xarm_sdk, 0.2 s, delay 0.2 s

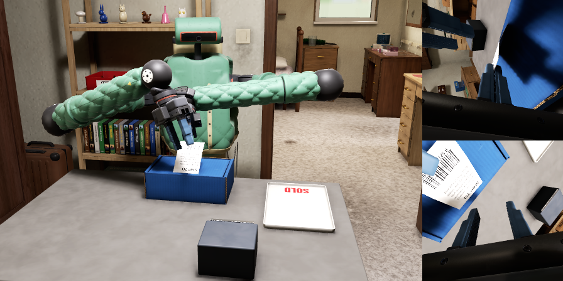R 893 -41 179, 32 35 -88, 59 65 47, 42. L 796 -23 151, 89 12 -44, -45 10 -89, 0. Base. Camera 2054 12 550, -95 2 -30, 3 100 -1
right.set_servo_cartesian([893.1, -41.3, 178.9, 152.0, 0.0, 137.8])
right.set_gripper_position(326)
left.set_servo_cartesian([796.3, -23.4, 151.1, -116.5, 8.2, -86.2])
left.set_gripper_position(2)
base.move(0.0, 0.0, 0.0)

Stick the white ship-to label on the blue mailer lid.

right.set_servo_cartesian([872.7, -18.5, 127.3, 152.1, -0.1, 137.9])
left.set_servo_cartesian([772.9, -17.8, 106.3, -116.6, 8.3, -86.2])
left.set_gripper_position(1)
base.move(0.0, -0.1, 0.0)
